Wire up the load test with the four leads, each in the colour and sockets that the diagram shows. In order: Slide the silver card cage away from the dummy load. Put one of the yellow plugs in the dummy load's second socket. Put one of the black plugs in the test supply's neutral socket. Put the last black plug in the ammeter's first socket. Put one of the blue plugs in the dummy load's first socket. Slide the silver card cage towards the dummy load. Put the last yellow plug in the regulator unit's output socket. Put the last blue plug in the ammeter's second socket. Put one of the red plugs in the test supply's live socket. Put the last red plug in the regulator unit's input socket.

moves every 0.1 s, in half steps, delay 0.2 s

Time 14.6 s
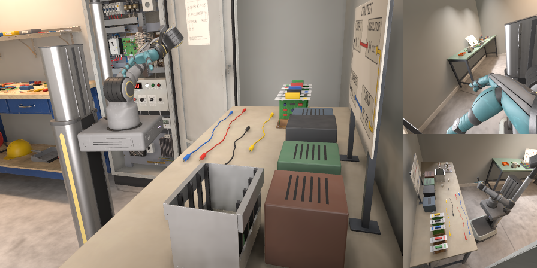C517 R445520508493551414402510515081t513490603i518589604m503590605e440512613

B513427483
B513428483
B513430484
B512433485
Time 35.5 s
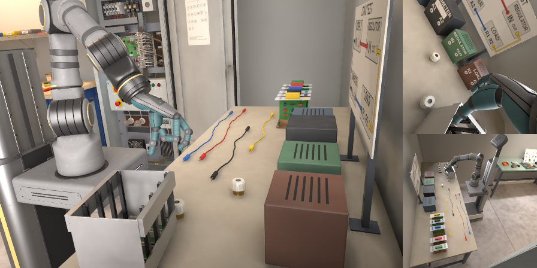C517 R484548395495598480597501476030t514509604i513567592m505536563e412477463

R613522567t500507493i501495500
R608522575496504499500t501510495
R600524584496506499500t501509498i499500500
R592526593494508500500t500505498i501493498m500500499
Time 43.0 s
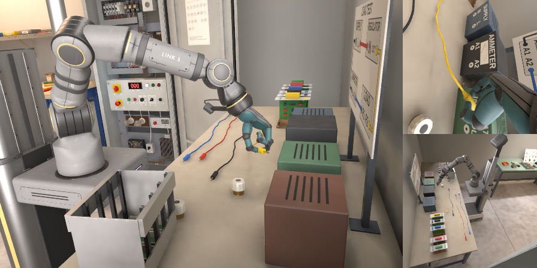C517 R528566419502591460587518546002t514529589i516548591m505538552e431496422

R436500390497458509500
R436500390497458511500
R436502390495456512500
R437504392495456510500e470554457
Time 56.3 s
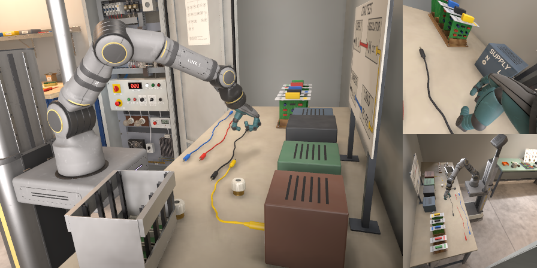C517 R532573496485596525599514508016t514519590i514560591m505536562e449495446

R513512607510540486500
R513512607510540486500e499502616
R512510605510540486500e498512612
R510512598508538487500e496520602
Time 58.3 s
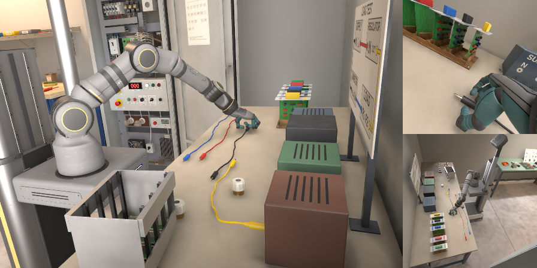C517 R542588542514592537593500464016t514519590i514560591m505536561e455508489

Rm500501502
hold
hold
Rm500500502
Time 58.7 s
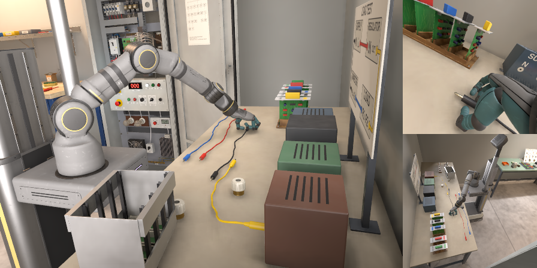C517 R542588542514592537593500464017t514519590i514560591m505537561e455508489

hold
Rt500502500i500497500
Rt500505500i500495500m500500501
hold
Ri500495500
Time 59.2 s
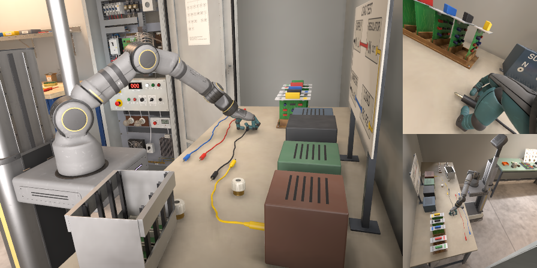C517 R542588542514592537593500464014t514521590i514557591m505537561e455508489

Ri501495500
Rt501502500i501495500
Rt501502500i501495500
Rt500503500i500495500
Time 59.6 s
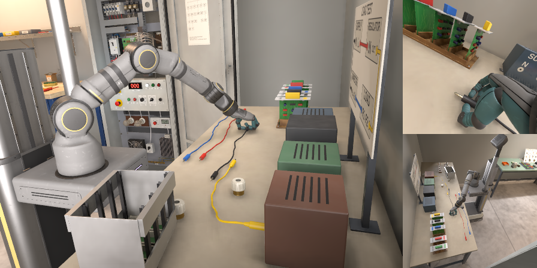C517 R542588542514592537593500464007t514525590i515551592m506537561e455508489

Rt500503500i500497500
Rt500502499i501496498
Rt501512494i503488492m500500499
Rt503520488i505481485m500500497
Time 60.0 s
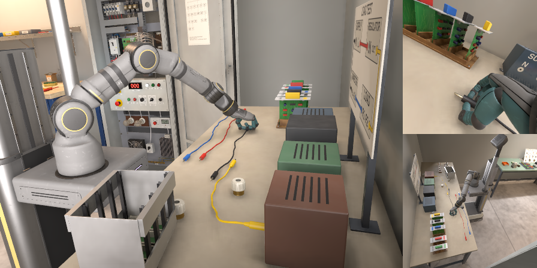C517 R542588542514592537593500464004t515527591i515549592m506537561e455508489

Rt503522486i505480484
Rt503523485i505479484m500500497
Rt503521488i505480486
Rt503523485i505478483m500500497
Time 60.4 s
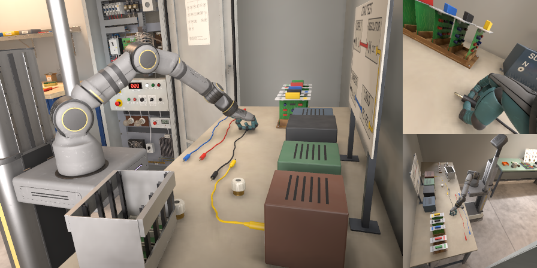C517 R542588542514592537593500464001t515528590i515547591m506537558e455508489

hold
Rm500500498
R499498498m500500498
R497480499500504500500
R493458498500510500500
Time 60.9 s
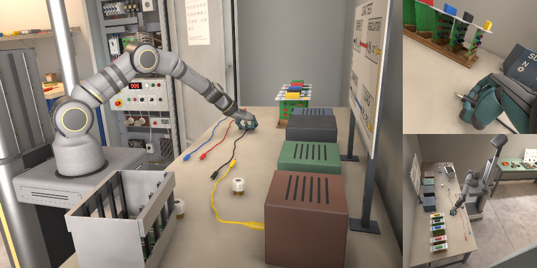C517 R542588542514592537593500464001t515528590i516547592m506537554e455508489

R480434496500522500500t502519488i504481486m500501498
R464426492500532500500t502515491i504484489
R451430490499538503500t501511494i502488493m500501498
R447442492499538503500t502513493i503487492
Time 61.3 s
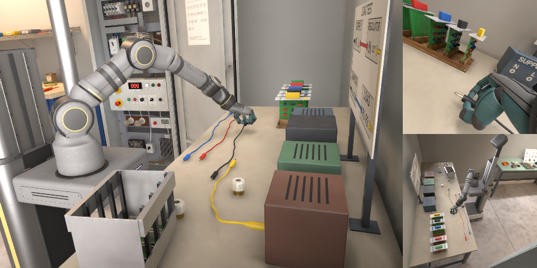C517 R539579541518592535589500454002t515528590i515547592m506538552e451503489

R453458492499532503500t502516491i503485489m499500500
R464472492498524501500t502518489i503483487m500500501
R479484494498514501500i504483488
Rt502513493i503487492
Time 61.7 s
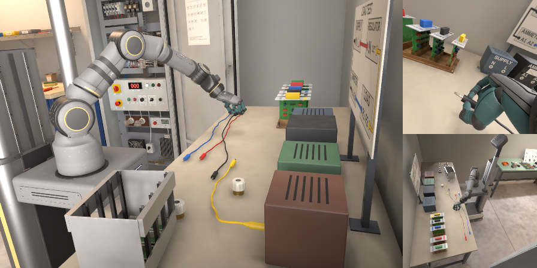C517 R530571540524592530578500437002t515528590i516547592m505538552e445497490

Rt502511495i502489494
hold
hold
hold
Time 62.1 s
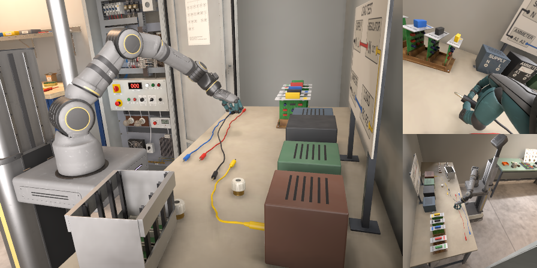C517 R529570540525592529576500435002t515528590i515547592m506538552e444497490

hold
R501500496
hold
hold
R501498497
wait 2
B500501500
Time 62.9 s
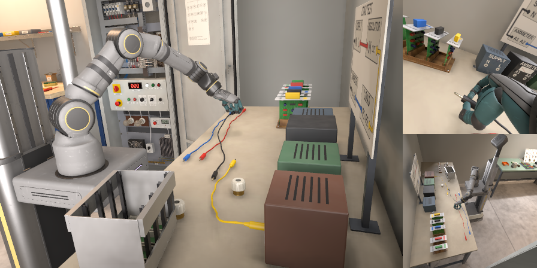C517 R529570540525592529576500435003t515528590i515547592m506538552e444497490

B502508500
B506521500
B510535500
B513547500
B515554499
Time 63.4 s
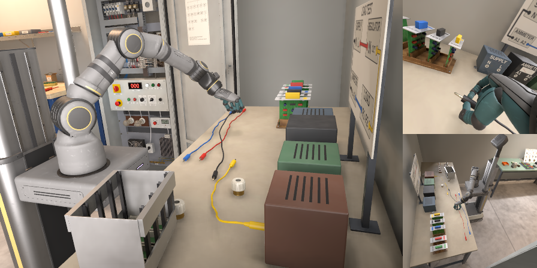C517 R532569544525592529576500435003t515528590i515547592m506538552e449497497

B516556499
B516554500
B514548500
B511538499
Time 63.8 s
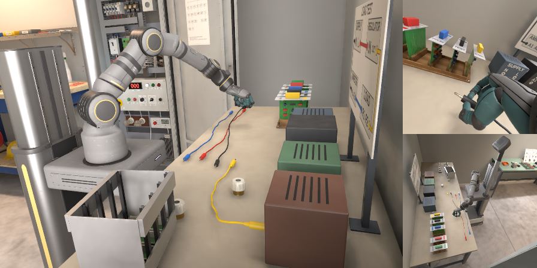C517 R547570564525592529576500435003t515528590i515547592m506538552e463497517

B507524499
B503510500
hold
hold
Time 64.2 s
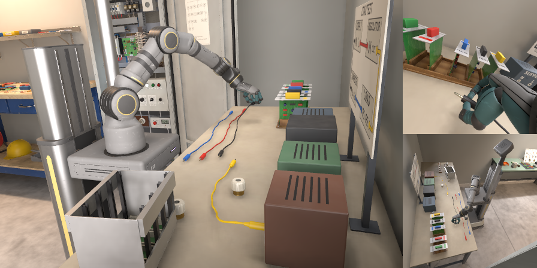C517 R556570576525592529576500435003t515528590i515547592m506538552e470497526

hold
hold
hold
hold
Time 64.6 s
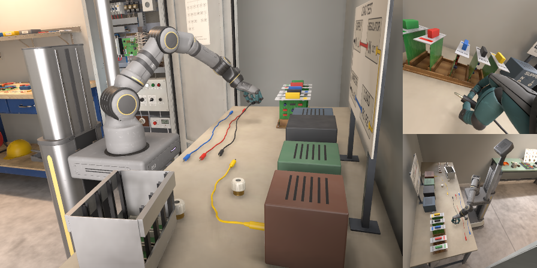C517 R555570575525592529576500435003t515528590i515547592m506538552e470497526

R500498485500506500500
R499498469500514500500
R496498449501526502500
R496500434499534503500
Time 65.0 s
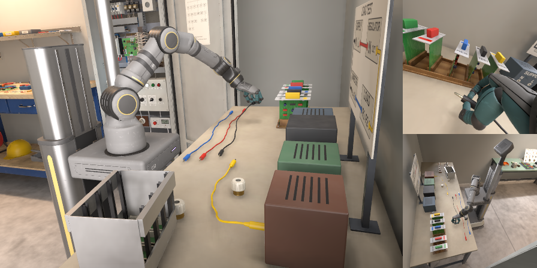C517 R555570573526592528574500432003t515528590i515547592m506538552e469497526

R497498423499538503500
R497500419499540503500
R497498417498542501500
R497498417498544501500
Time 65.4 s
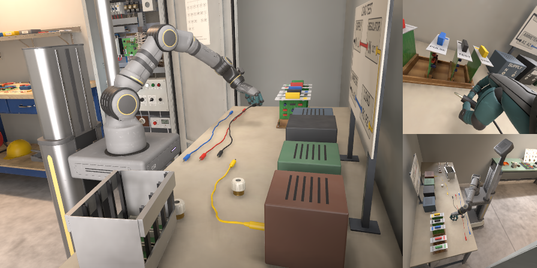C517 R554570561530593522557501418002t515528590i515547592m506538552e468495524

R495500418499542503500
R495500418499542503500
R495502418499542503500
R495504418499542503500
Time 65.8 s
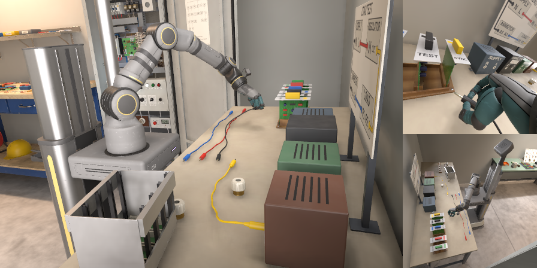C517 R554570546534593512533500406002t515528590i515547592m506538552e469494522

R495506418499542503500
R493508418499542503500
R491508419499542503500
R491510419501542502500
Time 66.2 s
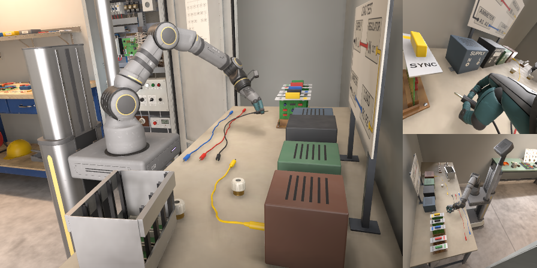C517 R553571531535594503507500400002t515528590i515547592m506538552e470494521

R489510420501542502500
R493510418501542502500
R500514422501540502500
R510518427501538502500
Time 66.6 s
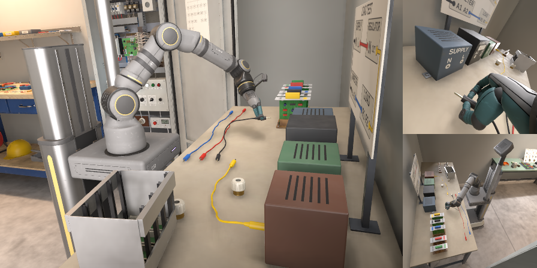C517 R551573516533594494481500402002t515528590i515547592m506538552e473495518

R522520445501528502500
R530520463499518503500
R524514482t501511494
R512506492500504500500t501514492i503487491
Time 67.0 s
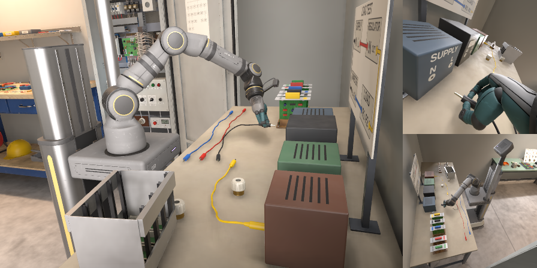C517 R554576506530594488463500407002t515528590i516547592m506538552e479501517

Rt501513493i503488492
Rt501511494i502489493
Ri502489494
R501498497
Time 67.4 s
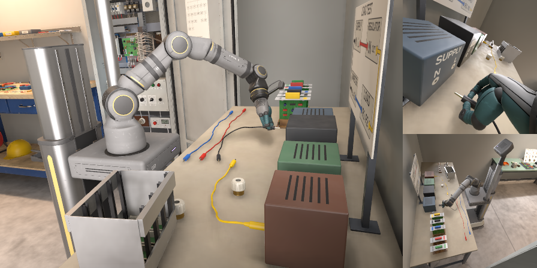C517 R556577505530594487461500408002t515528590i516547592m506538552e480502517

R513498494
R525500488500498500500
R535500485
R537500484500498500500
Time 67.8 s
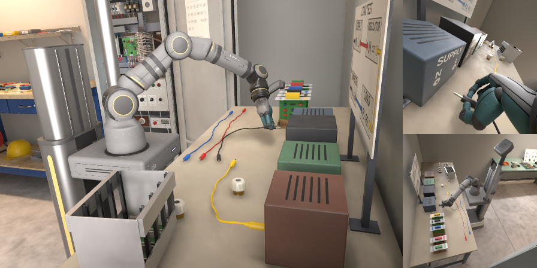C517 R558577504530594487461500408003t515528590i517547592m506538552e482504516

R535498485500498500500
R531500486
R525500488
R520500490
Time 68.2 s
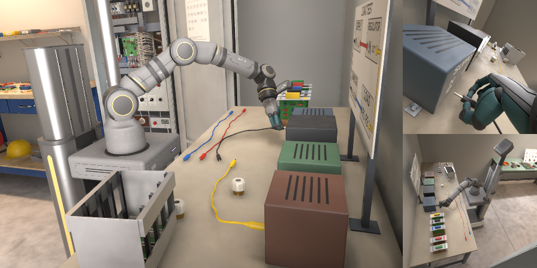C517 R564577502530595488462500407003t515528590i517547592m506538552e485509516

R512498492
Rt502514493i501487491
Rt503516491i502485489
Rt503518489i503483487
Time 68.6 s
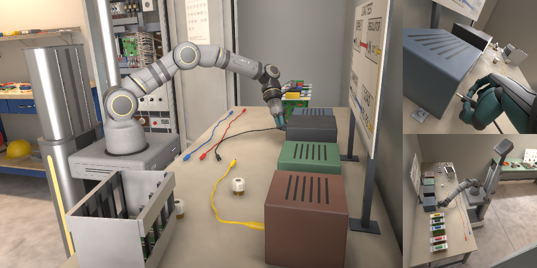C517 R567578500530595488462500407002t515528590i517547592m506538552e487511515

Ri503483488
Rt503514493i503487492m500500499
R501498497t502511495i502490494
R509498495t502514493i503487492
R516500491t502516491i503485490m500500501
